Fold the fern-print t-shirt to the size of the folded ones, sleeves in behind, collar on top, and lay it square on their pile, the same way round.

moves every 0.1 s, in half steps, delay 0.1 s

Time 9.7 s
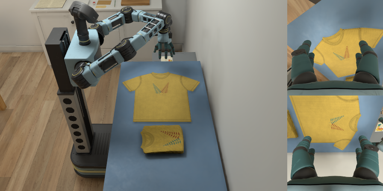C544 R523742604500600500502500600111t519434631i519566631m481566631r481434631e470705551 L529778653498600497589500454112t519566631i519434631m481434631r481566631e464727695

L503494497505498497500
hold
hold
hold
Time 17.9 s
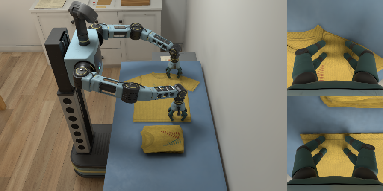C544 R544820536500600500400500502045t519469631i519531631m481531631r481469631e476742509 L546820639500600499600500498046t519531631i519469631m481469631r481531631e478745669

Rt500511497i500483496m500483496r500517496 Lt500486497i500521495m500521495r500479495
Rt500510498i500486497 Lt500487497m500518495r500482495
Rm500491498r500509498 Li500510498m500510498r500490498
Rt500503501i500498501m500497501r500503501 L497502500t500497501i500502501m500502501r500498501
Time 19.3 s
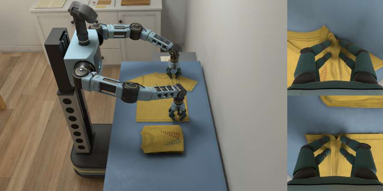C544 R544820536500600500400500502026t519479631i519521630m481521630r481479630e476742509 L546821639500600499600500498024t519520631i519480630m481480630r481520630e478745668

Ri500506501m500506501r500495501 Lt500506501m500493501
R498504499t500495501 Li500494501m500494501r500505501
Rt500502500i500497500m500497500r500503500 L497506500t500497499i500503499m500504499r500496499
Rt500508498i500488497m500488497r500512497 Lt500489497i500514496m500515496r500486496
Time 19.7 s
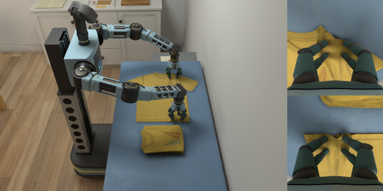C544 R544820536500600500400500502034t519475631i519526631m481526631r481475631e476742509 L546820639500600500600500498036t518527631i519475631m481473631r481526631e478745668

Rt500514496i500479494m500479494r500521494 L497504500t500483495i500524492m500525492r500476492
Rt500514495i500479492m500479492r500521492 Lt500482494i500526490m500527490r500474490
R496504499t500511497i500485495m500485495 L497502500i500518493m500518493r500482493
Rt500504500i500495499m500494499r500505499 Lt500496500i500506499m500509498r500491498
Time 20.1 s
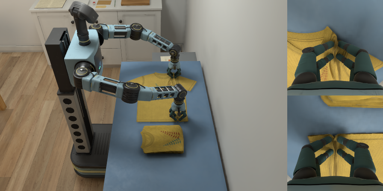C544 R544821536500600500400500502005t519487627i519509626m481510627r481491627e476742509 L546821639499600500600501498002t519511627i519493625m481491626r481509626e478745668

Rt500500502i500501502m500499501r500501501 L497502500t500499501i500501501m500504500r500496500
Rt500499502i500502503m500501502r500500502 Lt500500502i500499502m500501501r500499501
R498504499i500503502m500502501r500499501 Li500498502m500500501r500500501
Ri500503502m500502502r500498502 Lt500501501i500497502m500499501r500501501
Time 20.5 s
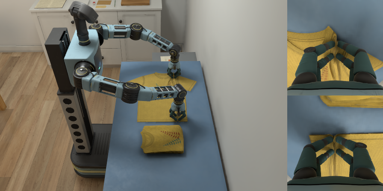C544 R544821536500600500400500502004t519488629i519509628m481510628r481490628e476742509 L546821639500600500600500498003t518511628i519492627m481490628r481510628e478745668

R498506499t500499501 L498506499t500502501i500497502m500498501r500501501
Rt500498502i500503502m500502502r500497502 Li500497502r500502502
Rt500497501i500503501m500503501 L498506499500500500500i500496502m500497502
Rt500496501i500505501m500505501r500495501 Lt500504502i500494502m500495502r500505502
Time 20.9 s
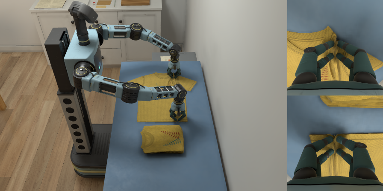C544 R544821536500600500400500502006t519488629i519511629m481511629r481489629e476742509 L546821639500600500600500498005t518512629i519491629m481490629r481511629e478745668

Rt500494501i500507501m500507501r500493501 Lt500506502i500492502m500493502r500507502
R498506499t500494502i500507502m500507502r500493502 L497506500t500506502i500491502m500492502r500508502
Rt500494502i500507502m500507502r500493502 Lt500507501i500491502m500492502r500508502
Rt500494502i500506502r500493502 Lt500506501i500492502m500493502r500507502
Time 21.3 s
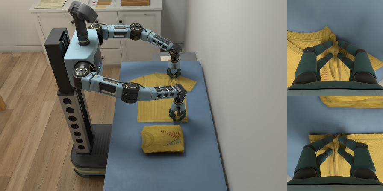C544 R544821536500600500400500502013t519485630i519515630m481515630r481485630e476742509 L546821639500600500600500498013t518515630i519486630m481486630r481514630e478745668

R500506500t500494501i500506501m500506501 L498506499t500505501i500493502m500493502r500507502
Rt500494501i500506501r500494501 Lm500494501r500506501
Rt500502499i500497499m500497499r500503499 Lt500498499i500502499m500503499r500497499
R497506500t500508498i500489497m500489497r500511497 L497506500t500492497i500511496m500512496r500488496
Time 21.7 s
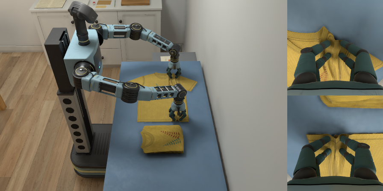C544 R544820536500600500400500502022t519481631i519519631m481519631r481481631e476742509 L546820639500600500600500498023t518520631i519481631m481481631r481519631e478745668

Rt500514496i500480493m500480493r500519493 Lt500487495i500519492m500520492r500480492
Rt500516494i500477489m500476489r500523489 Lt500486495i500521491m500521491r500479491
Rt500513494i500480490m500480490r500520490 Lt500486494i500520490m500521489r500479489
Rt500508497i500487494m500485493r500514494 Lt500490496i500516493m500519491r500481491
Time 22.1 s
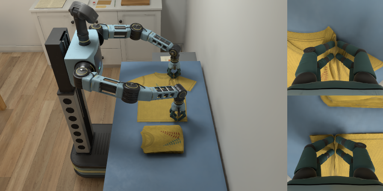C544 R544821536500600500400500502001t519490628i519508628m481509628r481491628e476742509 L546821639500600500600500498002t519511628i519493627m481491628r481509628e478745669

Rt500506498i500491496m500489495r500511496 L497502500t500491497i500514494m500517492r500483492
Rt500504499i500493498m500492497r500508497 Lt500492497i500512495m500515493r500485493
R497504500t500503500i500495499m500494498r500505498 L497504500t500493498i500510496m500513495r500487495
Rt500501500i500497500m500496499r500504499 Lt500495499i500507497m500510496r500490496
Rt500500501i500499500m500498500r500502500 Lt500497499i500505498m500508497r500492497
R498506499i500501501m500499501r500500501 Lt500498500i500503500m500506499r500494499
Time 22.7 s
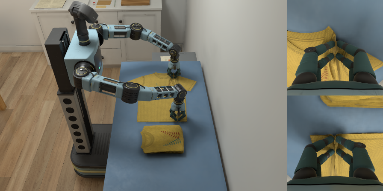C544 R544821536500600500400500502002t519490629i519508629m481510629r481491628e476742509 L546821639500600499600500498002t519511629i519493628m481491629r481509629e478745669

Rt500503500i500496499m500494499r500505499 L500506500t500495498i500508497m500511496r500489496
R498506499t500505499i500493497m500492497r500508497 Lt500493497i500511495m500514494r500486494
Rt500510496i500485493m500484492r500516493 Lt500486494i500520489m500523488r500477488
Rt500513493i500480489m500479488r500521489 Lt500482491i500525484m500528482r500472483
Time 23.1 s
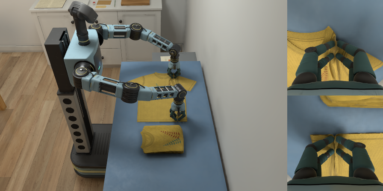C544 R544821536500600500400500502001t518491630i519508629m481509630r481491629e476742509 L546821639500600499600500498001t519510629i519493628m481491629r481509629e478745668

R497504500t500520489i500471481m500470480r500530481 L497504500t500480489i500529481m500532479r500468479
Rt500522487i500468478m500467477r500532478 Lt500479488i500530479m500533477r500468477
R497506500r500532477 L497506500
Ri500468477m500467476
R498504499 Lr500467477
L499504502
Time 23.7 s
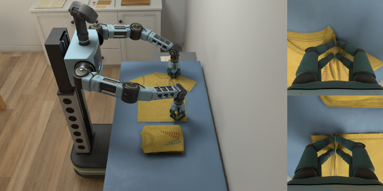C544 R544821536500600500400500502001t519491629i519508629m481509629r481492629e476742509 L546821639500600499600500498000t519510629i519493628m481491629r481509629e478745668

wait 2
R497498497 L499496502
R498490496499498502500 L497488503503500500500
R498480496 L497478503
R497470497 L496470502
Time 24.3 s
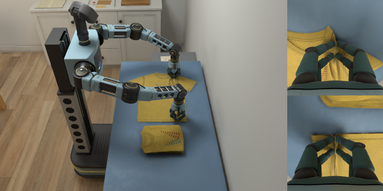C544 R544820536500600500400500502001t519491629i519508629m481509629r481492629e476742509 L546820639500600500600500498000t519510629i519493628m481491629r481509629e478744669

R496464499 L497464500
R497460500 L497462500
R497460500 L497460500
R497458500 L497456500
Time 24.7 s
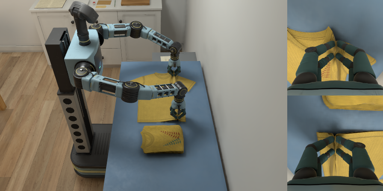C544 R544815535500600500400500501001t519491629i519508629m481509629r481492629e476739507 L546815639500600501600500498000t519510629i519493628m481491629r481509629e478742671

R496454499500500497500 L497454500
R496450499 L496450499500500497500
R494448500501500493500 L496448499500500494500
R494448500501500490500 L494446500501500490500
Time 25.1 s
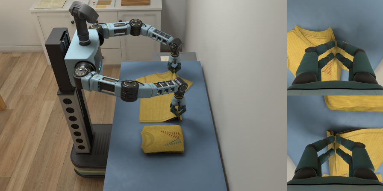C544 R544807535501600500400501501001t519491629i519508629m481509629r481492629e475735505 L546807639500600500600500498000t519510629i519493628m481491629r481509629e478738672

R494444500499500489500 L494444500499500489500
R494442500499500489500 L494444500500500487500
R494440500500500487500 L494442500500500487500
R494440500500500487500 L494440500500500487500
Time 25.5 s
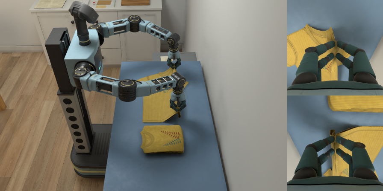C544 R544798535507600499400507501001t519491629i519508629m481509629r481492629e473730500 L546798639507600500600493498000t519510629i519493628m481491629r481509629e476733678

R494440498500500487500 L493438499500500487500
R493438499500500487500 L494436498499500486500
R493436499500500487500 L493436499499500486500
R493436499500500487500 L494436500500502487500
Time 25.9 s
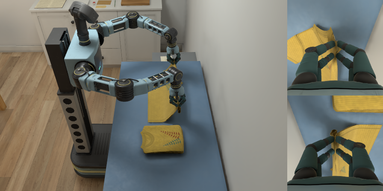C544 R543788535515599500401515501000t519491629i519508629m481509629r481492629e470725496 L545787639515599500599485499000t519510629i519494628m481491629r481509629e473729682

R493436499500500487500 L493436502500500487500
R493436499499500486500 L493436499500500487500
R492436501499500486500 L493436499499500486500
R492434501499500486500 L493436499499500486500
